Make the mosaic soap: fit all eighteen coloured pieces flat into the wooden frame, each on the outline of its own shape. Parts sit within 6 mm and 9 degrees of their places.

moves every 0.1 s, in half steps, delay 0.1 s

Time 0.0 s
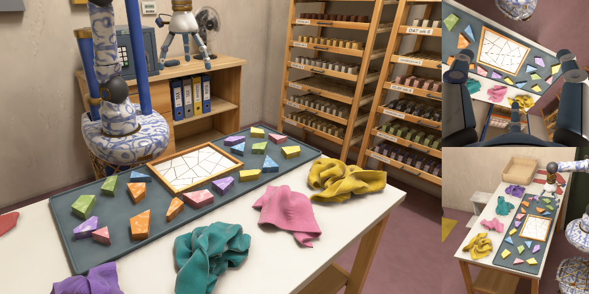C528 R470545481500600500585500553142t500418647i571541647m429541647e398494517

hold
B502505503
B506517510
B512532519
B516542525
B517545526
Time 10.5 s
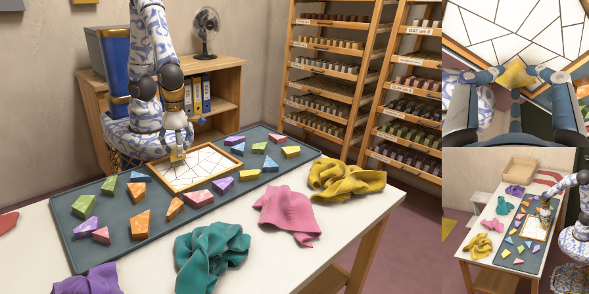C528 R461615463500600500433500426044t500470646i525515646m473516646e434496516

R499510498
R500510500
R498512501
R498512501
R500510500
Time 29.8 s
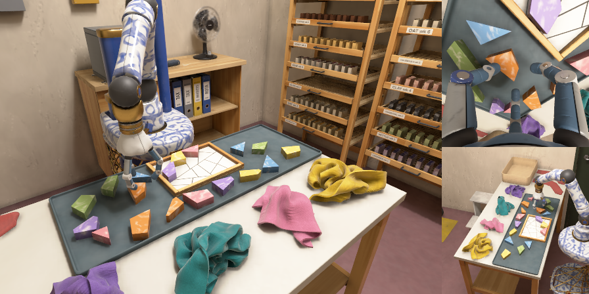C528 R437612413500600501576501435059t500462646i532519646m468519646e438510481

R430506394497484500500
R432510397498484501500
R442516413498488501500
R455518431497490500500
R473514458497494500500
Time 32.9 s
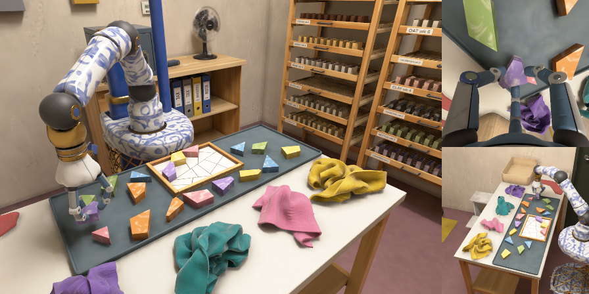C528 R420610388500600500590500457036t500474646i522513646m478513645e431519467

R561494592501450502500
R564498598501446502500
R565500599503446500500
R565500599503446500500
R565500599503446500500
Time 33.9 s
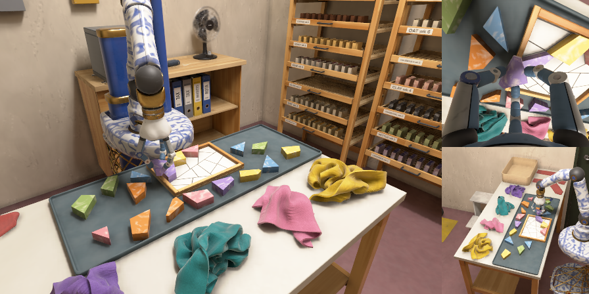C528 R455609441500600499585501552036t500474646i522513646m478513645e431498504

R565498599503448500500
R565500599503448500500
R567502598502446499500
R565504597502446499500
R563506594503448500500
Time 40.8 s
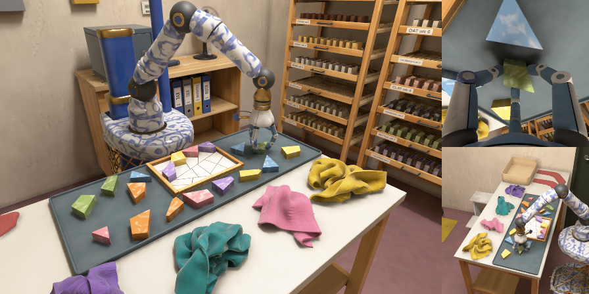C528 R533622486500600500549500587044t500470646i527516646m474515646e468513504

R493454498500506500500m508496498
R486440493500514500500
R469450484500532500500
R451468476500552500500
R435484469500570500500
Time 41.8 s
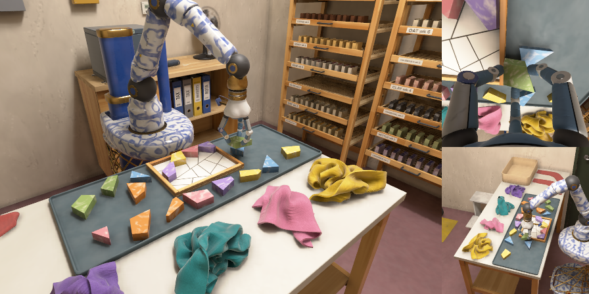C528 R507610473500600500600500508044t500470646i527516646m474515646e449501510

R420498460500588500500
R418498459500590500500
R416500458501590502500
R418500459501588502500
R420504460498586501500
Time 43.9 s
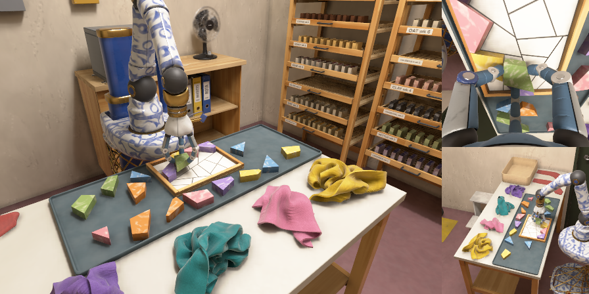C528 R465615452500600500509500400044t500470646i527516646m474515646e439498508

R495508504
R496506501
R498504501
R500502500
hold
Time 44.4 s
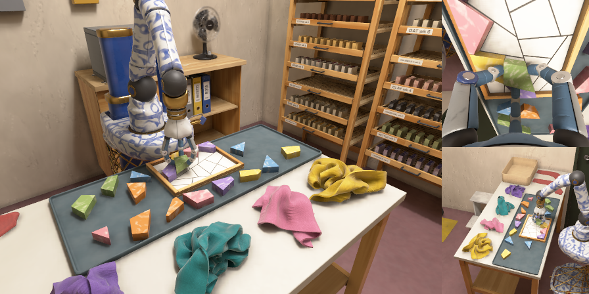C528 R464617453500600500508500400044t500470646i527515646m475515646e440498508

hold
R500502500t500505499i492495498m507497498
Rt500502499i497498499m503499499
Rt500499500i500501500m499500500
Ri501501500m499501500
R500496500t500498500i501501500m498501500
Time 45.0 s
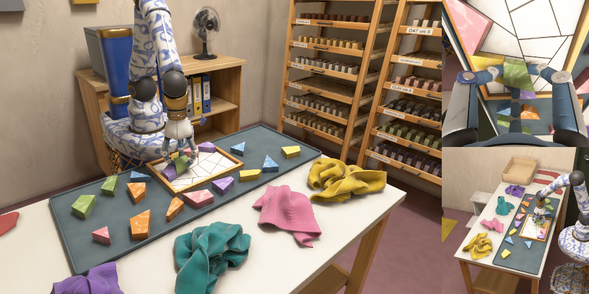C528 R464617453500600500508500400047t500469646i528516647m474515646e440499507

R499490498t500498500i502501500m498501500
R492484494500498500500t500496500i504502500m496503500
R483478483500496500500t500491500i508504500m492505500
R468482464500492500500i506503500m492504500
R454488448500488500500
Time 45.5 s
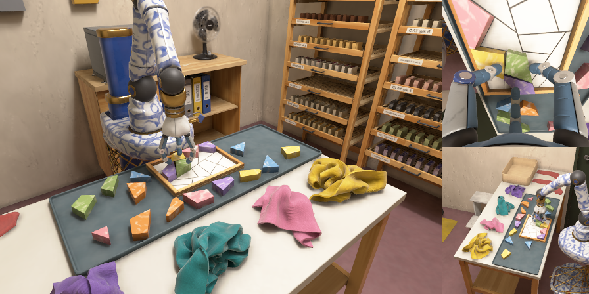C528 R462613450500600500510500400060t500462647i534519647m468519646e438498507

R442496434500486500500t500498500
R434500427500484500500i501501500
R431504424498484501500
R434510427498484501500
R443516438498486501500
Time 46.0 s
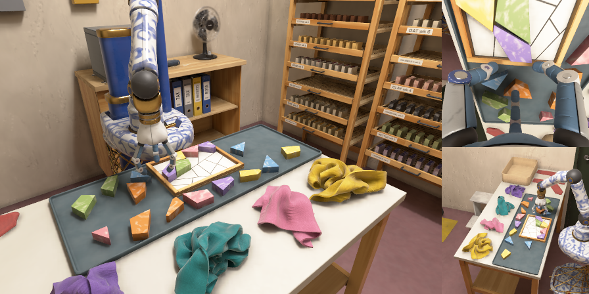C528 R443614430500600501525501403067t500458646i536521647m464521646e438502495

R456518451497490500500
R472512469497494500500
R484506484500496500500
R495502494
hold
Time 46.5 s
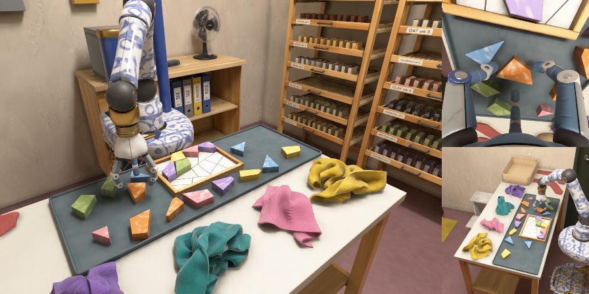C528 R436617422500600500531500405067t500458646i536521647m464521646e437505488

hold
hold
hold
R500512500t500505500i495497500m505497500
R500522500t500511500i490494500m510495500
R500524500t500512500i489494500m510494500
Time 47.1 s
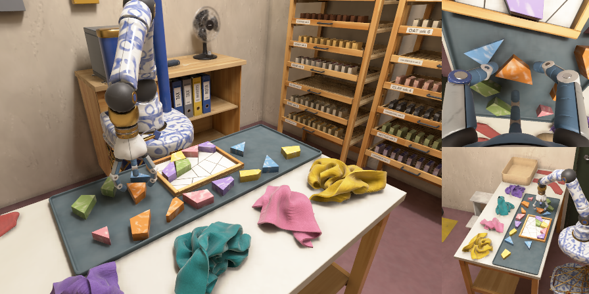C528 R436619422500600500531500405058t500463647i532519647m468519646e438506486

R500520500t500502500i496498499m503498500
R500514500t500506498i492495497m508495498
Rt500501500i498499500m503498500
Rt500504499i496498499m504498499
Rt500506499i492496498m508496498
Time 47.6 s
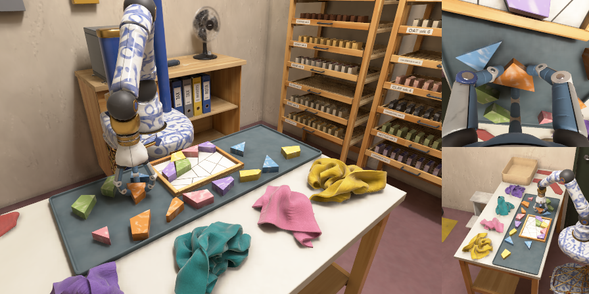C528 R436622422500600500531500405044t500470646i525515646m474515646e438507485

R500502500i491495497m508496497
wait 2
R500492500
R501478502
R505454506
R512440514498502501500
R528450534500504500500
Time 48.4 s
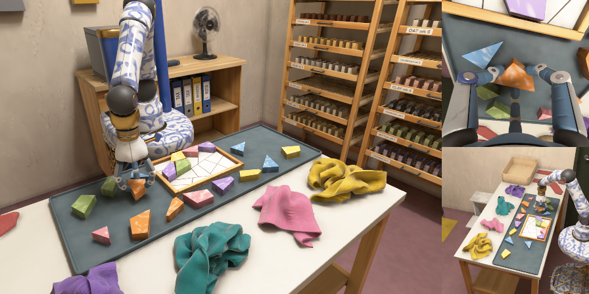C528 R437615423500600500531500405043t500470646i525514646m474515646e437504491

R544468552500504500500
R561484569500504500500
R571496582500506500500
R576500588503506500500
R576500588503506500500
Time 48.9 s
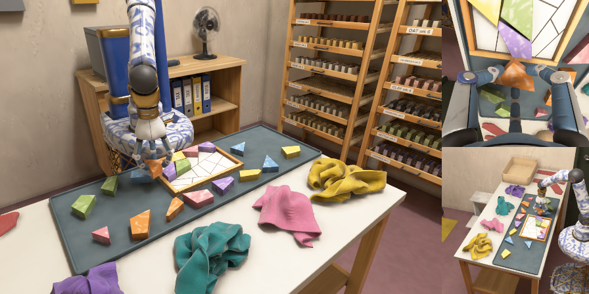C528 R454609442500600499526499403043t500470646i525514646m474515646e435498506

R576504588502506499500
R573508585502506499500
R563512572502506499500t500506498i492497498
R550512557
R530508535502502499500
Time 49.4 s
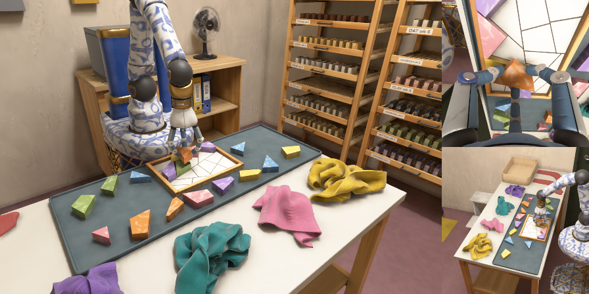C528 R471611462500600499521499402043t500470646i525515646m474515646e435496513

R514504517
R505502506
hold
hold
hold
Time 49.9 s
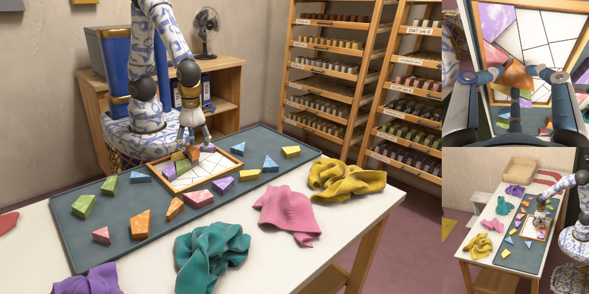C528 R474612465500600500520500402043t500470646i525515646m474515646e435496514

hold
R501500502
R501504502
R503508500
R502510499
R498510501
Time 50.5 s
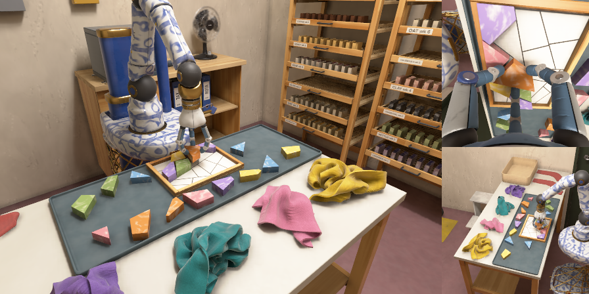C528 R475614465500600500520500402043t500470646i525515646m474515646e437497513

R493506504i491497497
R491504505
R490504503
R491506502
R496506501
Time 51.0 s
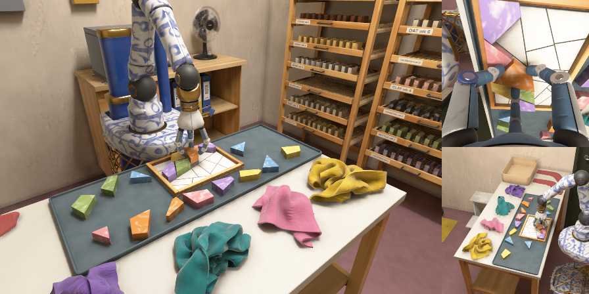C528 R472616466500600500521500402043t500471646i525515646m473515646e436497513

R498506501
hold
hold
hold
R500502500t500503499i495498499m505498499
Rt500501500i499500500m501500500
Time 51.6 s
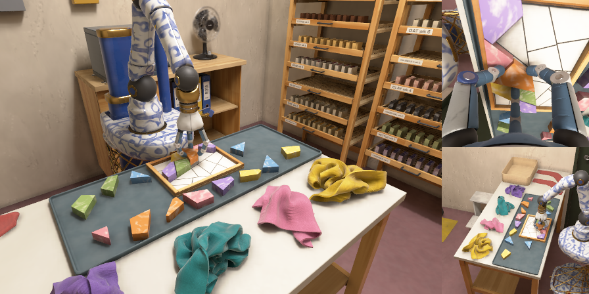C528 R472617466500600500521500402044t500471646i525515646m473515646e437497513

Rt500499500i501500500m499500500
Rt500498500i501501500m499501500
R500496500t500497500i502501500m498501500
R499492498500502500500t500497500i502501500m498501500
R489484493500506500500t500493500i507503500m494503500
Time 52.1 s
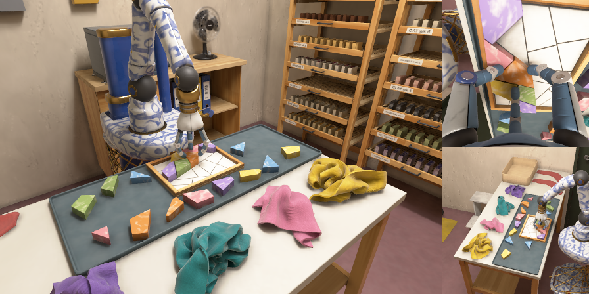C528 R472616466500600500519500402050t500467646i528517647m471517647e436497513

R476478484500514500500i506503500m495503500
R457480468500526500500
R437488453500538500500i502501500
R420494442500548500500t500499500
R411498434500554500500i501500500
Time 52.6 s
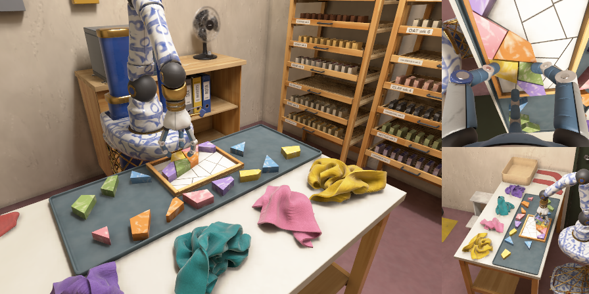C528 R459612457501600500492500400061t500461646i533519647m466519647e432496512

R408500431500556500500
R405502431500556503500e513510466
R405500431500556503500e516512460
R407500432498554501500e516516453
R407506432498556501500e512520443
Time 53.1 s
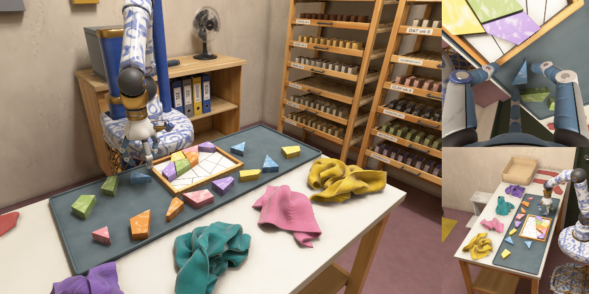C528 R433612438501600501442501418062t500461646i534519647m466519647e434499502

R412512435498554501500e510526437
R424516444498546501500
R440516456498534501500
R461512472498522501500
R483508486498512501500
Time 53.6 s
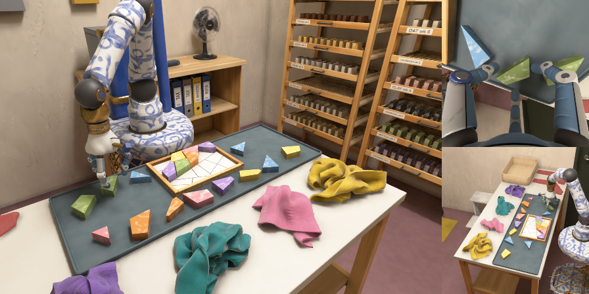C528 R414616424500600500416500446062t500461646i534519647m466519647e436505487

R493504495
hold
hold
hold
hold
R500510500t500505500i495497500m505497500
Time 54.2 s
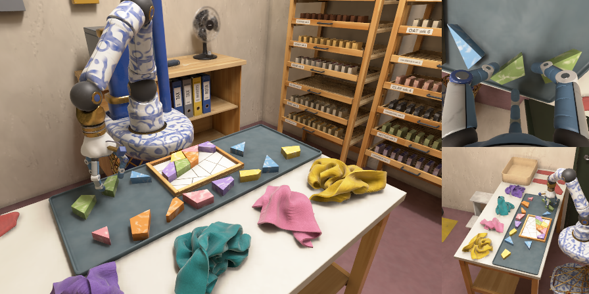C528 R413617424500600500415500447062t500461646i534519647m466519647e436506486

R500522500t500511500i490494500m510495500
R500524500t500512500i489494500m511494500
R500520500t500502500i497498499m503498499
R500514500t500505499i492496498m507496498
Rt500499500i499500500m501500500
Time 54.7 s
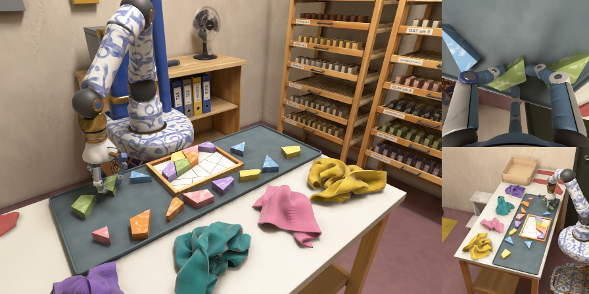C528 R413622424500600500415500447041t500471646i524514646m476514646e436508483

Rt500504499i496497499m504498499
R500500500t500507498i493495497m508495497
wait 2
Ri493496498
Rm506495498
R500498500
R500490500
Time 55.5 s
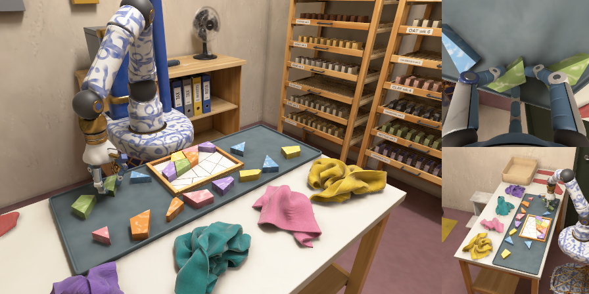C528 R413622424500600500415500447037t500472646i522513646m477513646e436508483

R501478502
R508458504500498500500
R518442506500496500500
R540450513500492500500
R568470522502486499500
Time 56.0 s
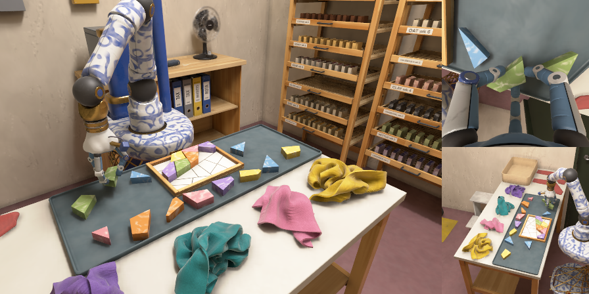C528 R420611426500600499418500443037t500472646i522513646m477513646e436503492

R591488528503482500500
R608496532500478500500
R615500537500476500500
R615498537500476500500
R615500534502478499500
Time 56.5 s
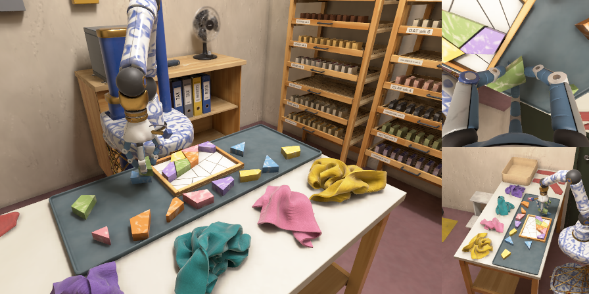C528 R450610435499600499432499427037t500472646i522513646m477513646e440500501

R616500536502478499500
R613504536502476499500
R609506534500478497500
R594510528500482497500
R573512522500484500500
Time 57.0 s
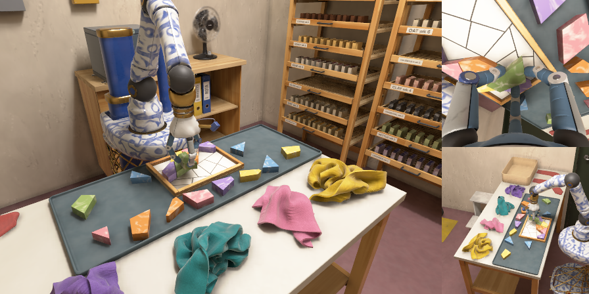C528 R478612444500600500447500415037t500472646i522513646m477513646e449502504

R547510516500490500500
R524504506
R507500502500498497500
hold
hold
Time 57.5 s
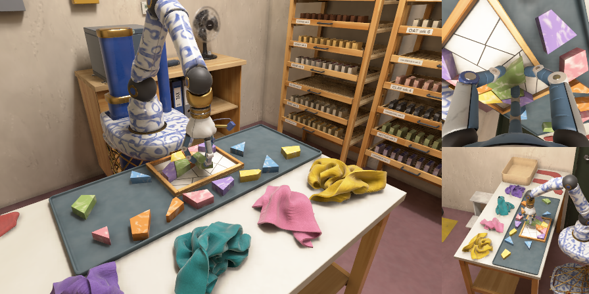C528 R483613445500600500450500413037t500472646i522513646m477513646e451503505

hold
hold
R500502500
R500506500500498500500
R500508500
R500508500500498500500
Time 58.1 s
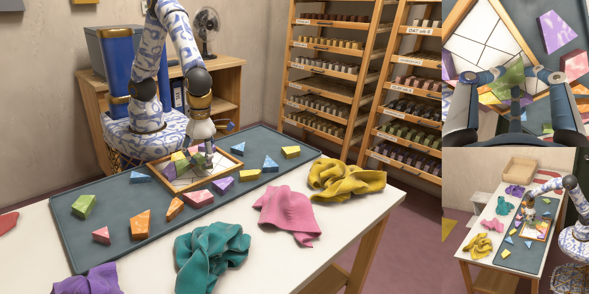C528 R483614445500600500451500413037t500472646i522513646m477513646e452504504

R498510501i495495497m506494497
R497510503
R495508504
R497510503
R498510501
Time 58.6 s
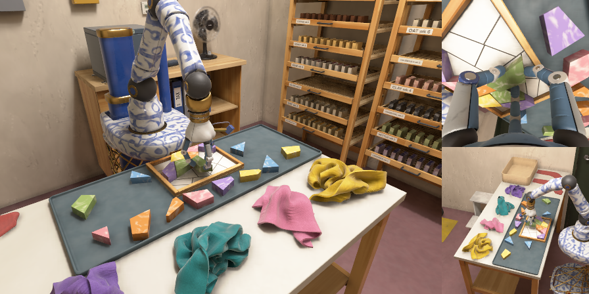C528 R482617446500600500452500413037t500472646i522512645m477513646e452504503

R499510498
R499510498
R500510500
R500510500
Ri495497498
